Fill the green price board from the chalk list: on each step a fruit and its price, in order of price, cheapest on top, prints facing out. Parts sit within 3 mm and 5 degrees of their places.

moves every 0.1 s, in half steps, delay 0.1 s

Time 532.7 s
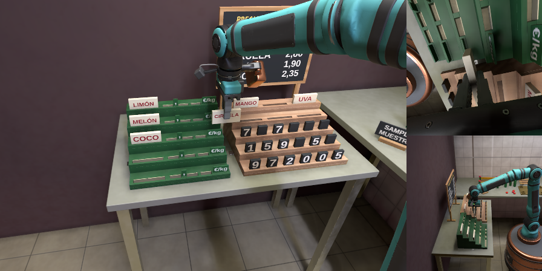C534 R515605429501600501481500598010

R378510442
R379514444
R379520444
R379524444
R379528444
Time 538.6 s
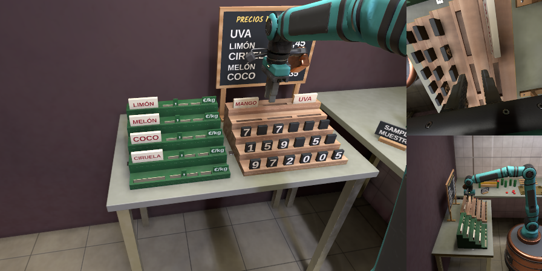C534 R559600454499600500481500598026

R622490558
R623492560
R619494557
R602508548
R580522536
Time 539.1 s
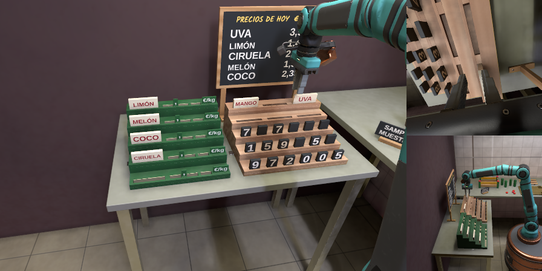C534 R586598467499600500481500598026

R547536522
R521544509
R503544501
R499538498
R499522498
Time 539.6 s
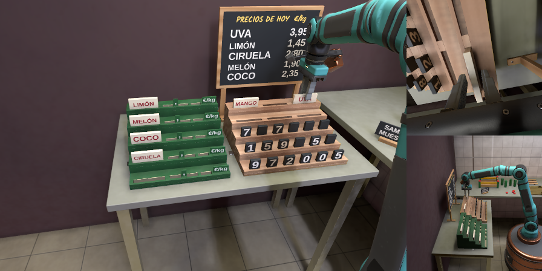C534 R594607471500600500481500598026

hold
hold
hold
R501498497500500500474
hold
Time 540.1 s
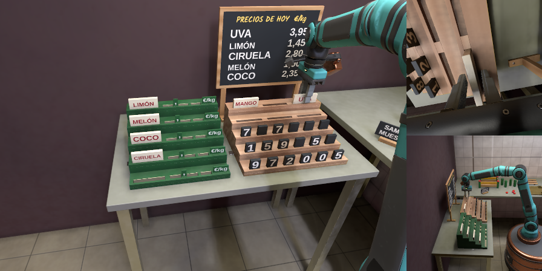C534 R594610471500600500481500598024

hold
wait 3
R502480499
R496464497
R479444487
R456438470
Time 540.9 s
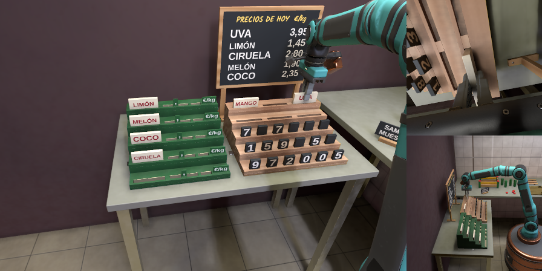C534 R594607471500600500481500598010

R425444452
R402460440
R389484432
R385502429
R387512428
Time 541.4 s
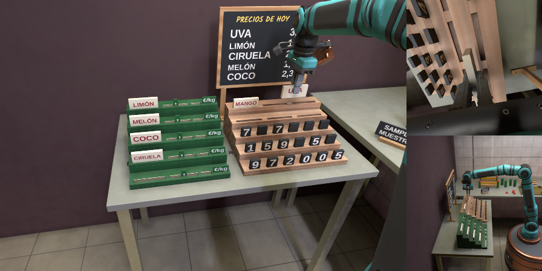C534 R577597461500600501481500598010

R388514430
R388516430
R387516428
R387518428
R387516428
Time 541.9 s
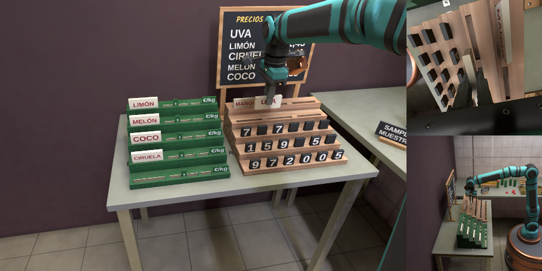C534 R551601446500600500481500598010

R386516431
R385516429
R385516429
R387518428
R388516430
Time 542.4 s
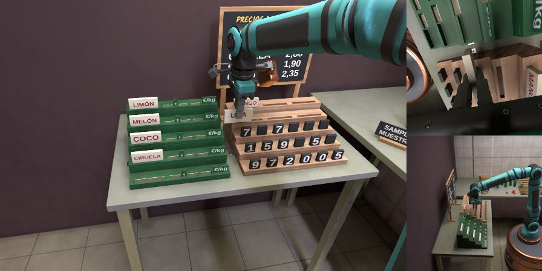C534 R528605431500600501481500598010

R388516430
R386516431
R385516429
R385518429
R385518429
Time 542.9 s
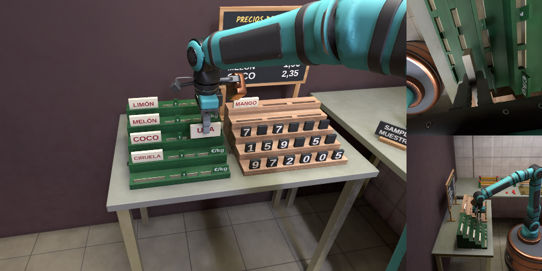C534 R499610414500600501481500598010

R388522430
R388526430
R391538432
R396550437
R417566450
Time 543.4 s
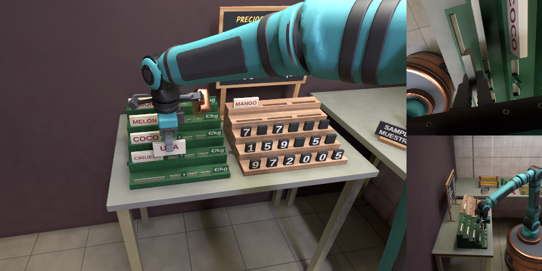C534 R476615400500600501481500598010

R441572464
R469562481
R488542491
R498520497
R502506499
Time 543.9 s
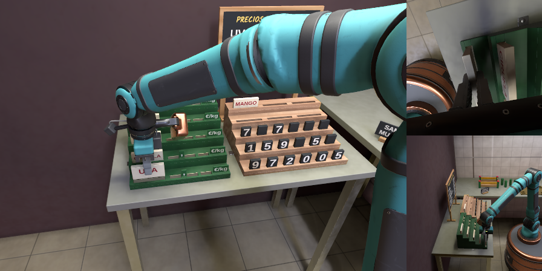C534 R461630391500600500481500598010

hold
R502498499
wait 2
R501502497
R499506498
R499508498
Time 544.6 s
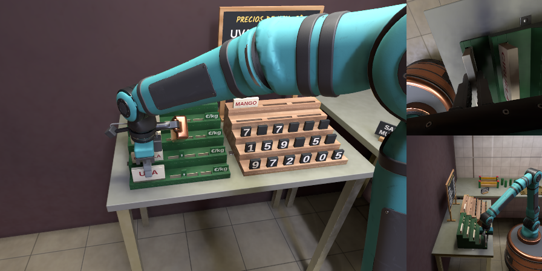C534 R461631391500600500481500598010

R502508499
R502508499
R502508499
R501508497
R501508497
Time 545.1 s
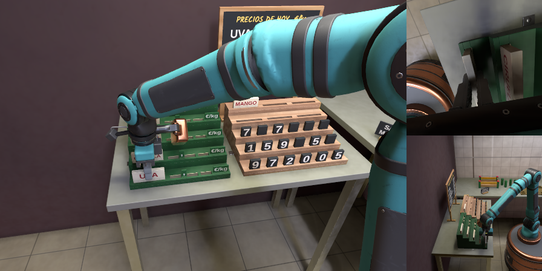C534 R460634391500600500481500598010

hold
hold
hold
R502498499502500499516
hold
hold
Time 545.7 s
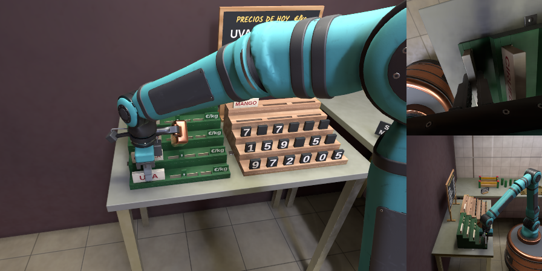C534 R460635391500600500481500598011

R501498497
hold
hold
R502478499
R502460499
R503448498
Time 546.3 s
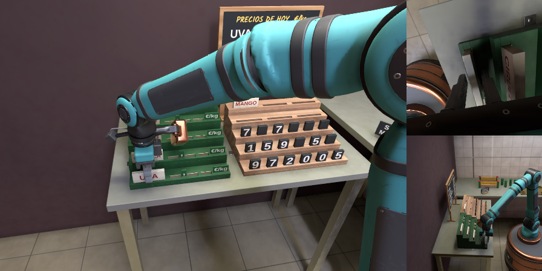C534 R460634391500600501481499598026

R510448501
R530454508
R555458517
R582464528
R599470534
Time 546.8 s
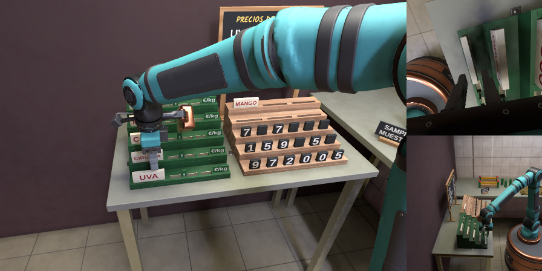C534 R467623393500600501481499598026

R614474540
R620478543500500500500
R625480543
R627484543
R627486543
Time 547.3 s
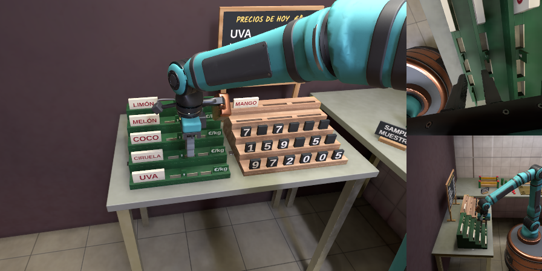C534 R493618403499600500481500598026

R628490545
R627494543
R625496543
R619502541
R608506538
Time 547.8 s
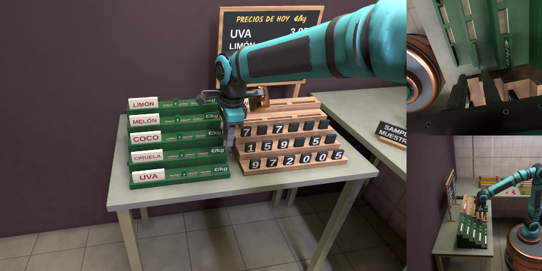C534 R519617412499600500481500598026

R591514532
R571522525
R545532514
R522540506
R505542502
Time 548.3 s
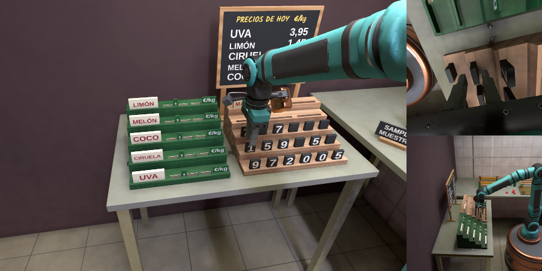C534 R538622419499600500481500598026

R499538498
R499524498
hold
hold
hold
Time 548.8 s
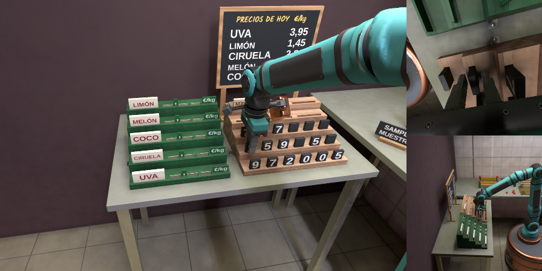C534 R538629420500600501481499598026

R501498497500500500474
hold
hold
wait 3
R502480499
R499462498
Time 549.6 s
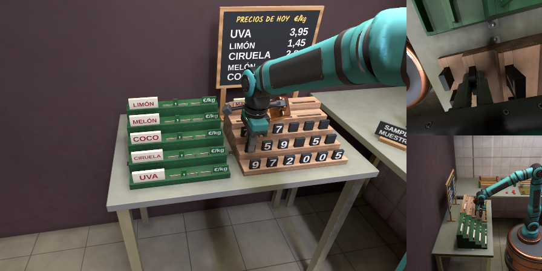C534 R538629419500600500481500598010

R484444504
R465434511
R443428521
R427422525
R412422531
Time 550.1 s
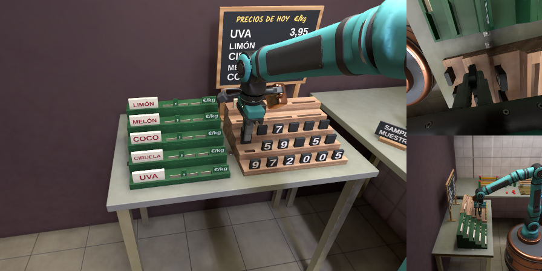C534 R534619421500600501481499598010

R404424533
R394430536
R390434536
R386440538
R384446539
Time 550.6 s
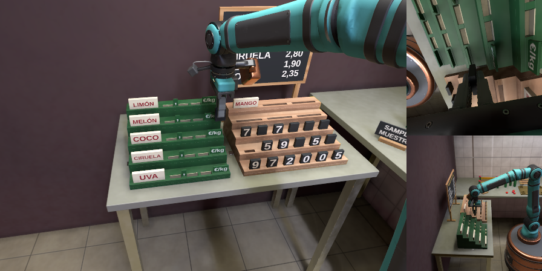C534 R510601429501600501481500598010

R383452540
R384458539
R390466536
R398474534
R413488528
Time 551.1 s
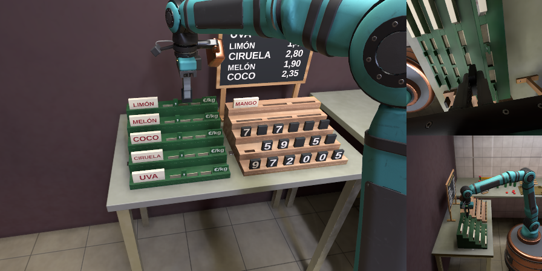C534 R486591438501600500481500598010

R432500522
R461518513
R484532504
R497536499
R503530496501500502500
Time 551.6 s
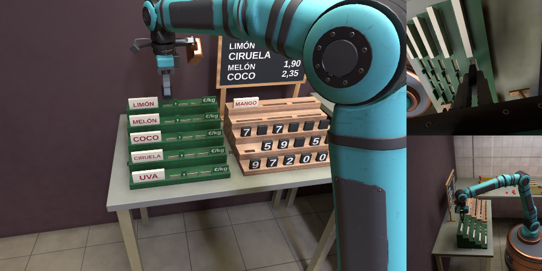C534 R470593444500600500481500598010

R503518498
hold
hold
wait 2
R501500497
R501504497
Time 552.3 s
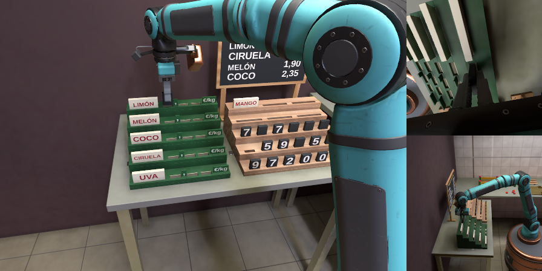C534 R470597444499600501481499598010

R501508497
R502508499
R502508499
R502508499
R501508497
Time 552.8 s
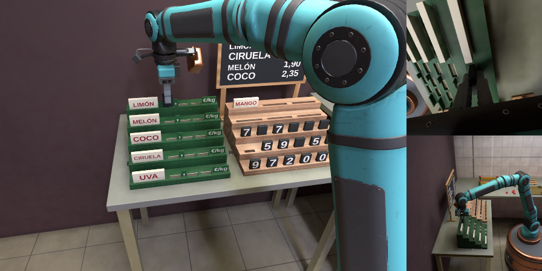C534 R470599444499600501481499598010

R501508497
hold
hold
hold
R501498497500500500516
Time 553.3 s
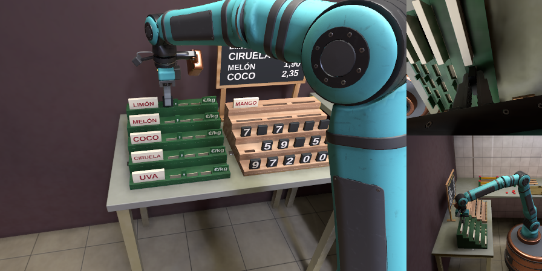C534 R470601444499600501481499598010

hold
hold
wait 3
R502476499
R502458499
R503448498
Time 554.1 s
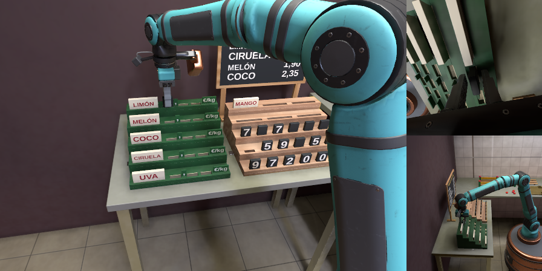C534 R470601444500600500481500598026

R510454497
R531466494
R557478491
R585492489
R603504488
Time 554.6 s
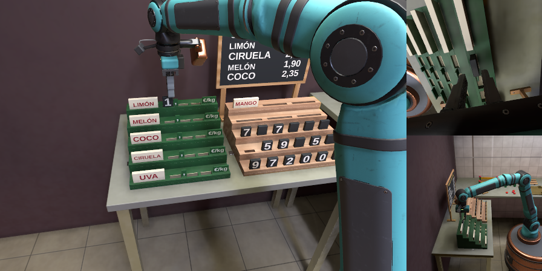C534 R475592443500600501481499598026

R617512485
R626518484
R631522484
R631526484
R631530484
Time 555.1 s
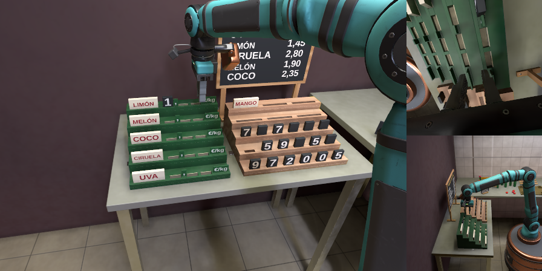C534 R501595441499600500481499598026

R631534484
R628536483
R626540484
R619542484
R610544487
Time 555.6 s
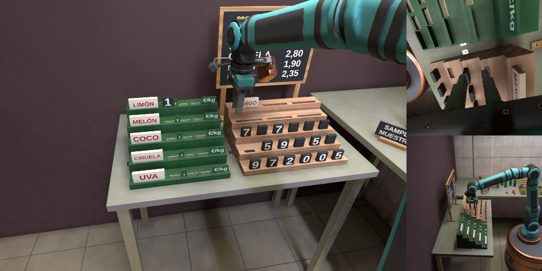C534 R527603438499600500481499598026

R592544488
R572544490
R543546494
R520546495
R503544498
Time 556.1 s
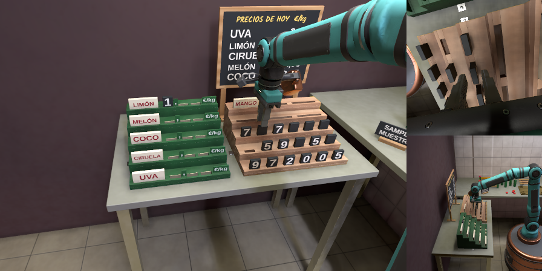C534 R549615435499600500481499598026

R501538497
R502522499
hold
hold
hold
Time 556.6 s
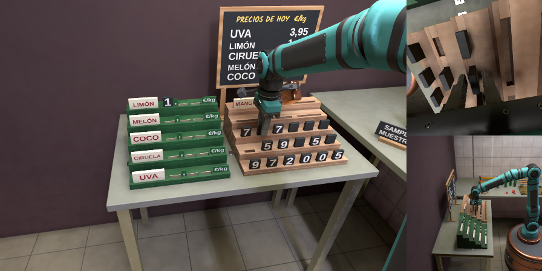C534 R550622435500600500481500598026

R499498498500500500474
hold
hold
hold
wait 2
R501480497
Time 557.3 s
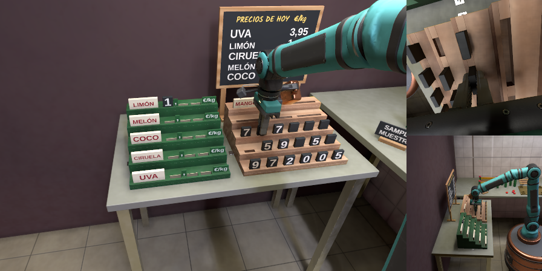C534 R550622435500600500481500598010

R501462497
R497438499500496500500
R491424500500486500500
R468418504500458500500
R447420507500426500500
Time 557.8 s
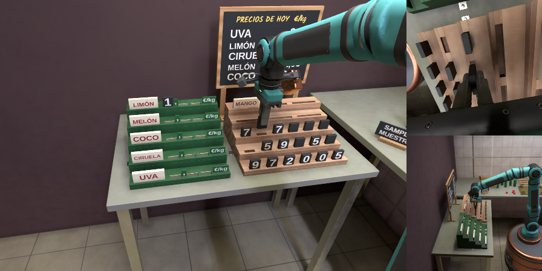C534 R549612436500600500476500597010

R425430510500400500500
R417438512499388503500
R413446512499382503500
R413452512499380503500
R413458512501380502500
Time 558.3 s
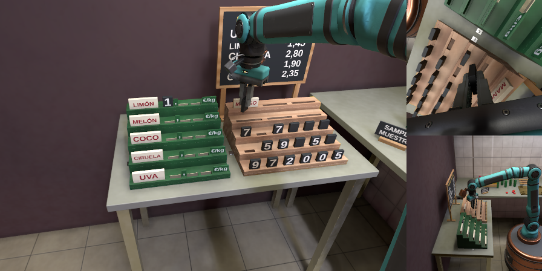C534 R533598438500600500418500557010

R413464512501380502500
R413468512501380502500
R413472512498378501500
R413478512498378501500
R411482513498380501500
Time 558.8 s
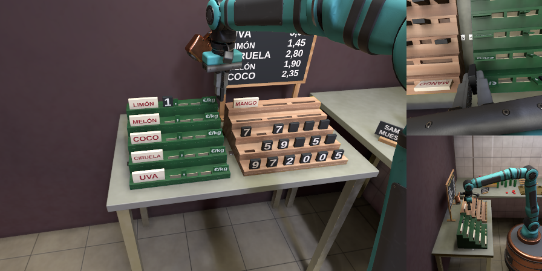C534 R511590442501600500410500456010

R411488513499380503500
R414494514499380503500
R413506512499378503500
R417514512500384500500
R436526508500410500500
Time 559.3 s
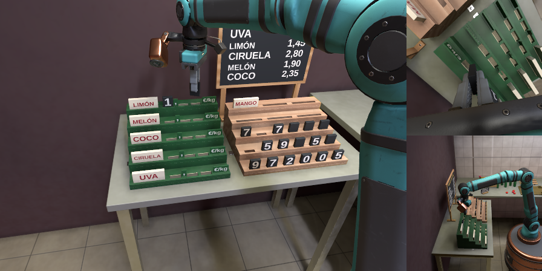C534 R491589445500600499484500401010

R459532505500444500500
R480534502499474503500
R493528499
R499516498
R501506497500500500500
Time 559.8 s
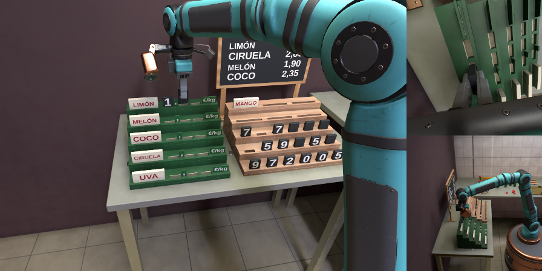C534 R483596446500600499519499402010

hold
hold
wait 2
R501500497
R501504497
R501508497
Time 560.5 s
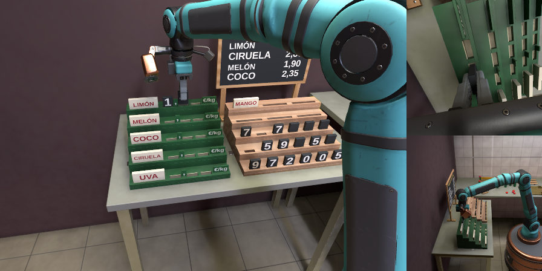C534 R483597446500600499519499402010

R502508499
R502508499
R502510499
R501508497
R501508497
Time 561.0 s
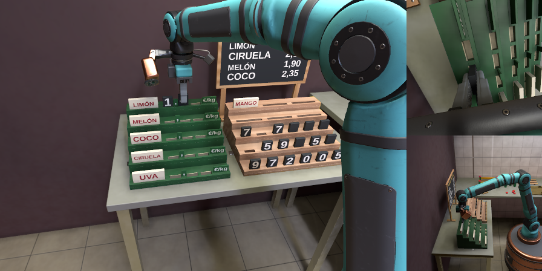C534 R483600446500600499519499402010

hold
hold
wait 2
R503496496502500499516
hold
hold
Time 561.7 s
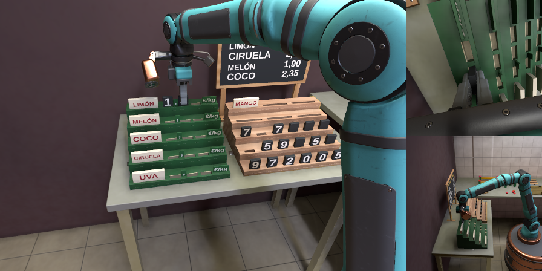C534 R483601446500600499519499402010

hold
hold
R502498499
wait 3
R501474497
R501456497
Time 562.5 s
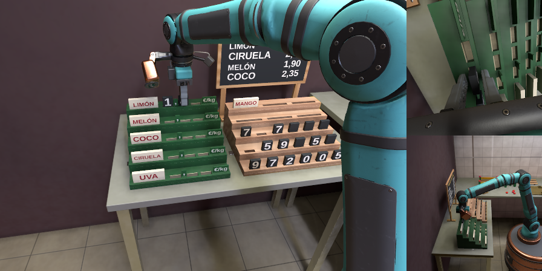C534 R483601446501600500519500402026

R503446496
R509456495
R532468487
R559478479
R590492468
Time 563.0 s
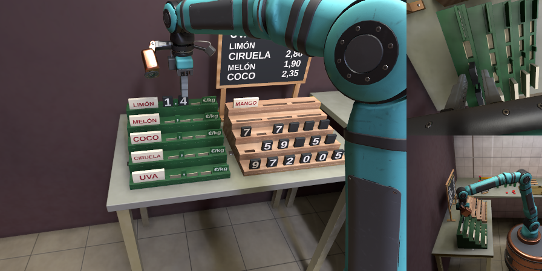C534 R485593446501600500519500402026

R611508461
R622522455
R625528453
R624534456
R622536457
